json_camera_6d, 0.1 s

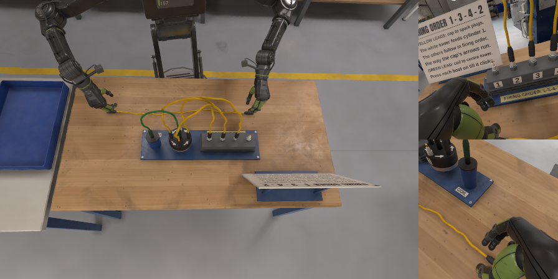R -441 -178 1115, 22 -8 97, 21 98 3, 30, tips 15 24 125, 24 69 125, 6 70 126, -10 40 66, -21 39 60. L 193 -159 1165, -34 58 74, -28 -82 50, 30, tips 15 -25 125, 24 -70 125, 6 -69 125, -10 -40 66, -22 -39 60. Base. Camera 1111, 6 -37 -93
{"right": {"position": [-0.441, -0.178, 1.115], "rotation": [0.951, -0.200, -0.236, 0.212, 0.977, 0.028], "gripper": 0.030, "thumb": [0.015, 0.024, 0.125], "index": [0.024, 0.069, 0.125], "middle": [0.006, 0.070, 0.126], "ring": [-0.010, 0.040, 0.066], "little": [-0.021, 0.039, 0.060]}, "left": {"position": [0.193, -0.159, 1.165], "rotation": [-0.895, 0.037, -0.444, -0.283, -0.816, 0.504], "gripper": 0.030, "thumb": [0.015, -0.025, 0.125], "index": [0.024, -0.070, 0.125], "middle": [0.006, -0.069, 0.125], "ring": [-0.010, -0.040, 0.066], "little": [-0.022, -0.039, 0.060]}, "base": [0.000, 0.000, 0.000]}

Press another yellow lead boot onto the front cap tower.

{"right": {"position": [-0.453, -0.178, 1.131], "rotation": [0.984, -0.143, -0.105, 0.144, 0.990, 0.001], "gripper": 0.030, "thumb": [0.015, 0.024, 0.125], "index": [0.024, 0.069, 0.125], "middle": [0.006, 0.070, 0.126], "ring": [-0.010, 0.040, 0.066], "little": [-0.021, 0.039, 0.060]}, "left": {"position": [0.196, -0.163, 1.176], "rotation": [-0.938, 0.033, -0.346, -0.208, -0.851, 0.483], "gripper": 0.030, "thumb": [0.016, -0.025, 0.124], "index": [0.024, -0.070, 0.125], "middle": [0.006, -0.069, 0.125], "ring": [-0.010, -0.040, 0.066], "little": [-0.021, -0.039, 0.060]}, "base": [0.000, 0.000, 0.000]}
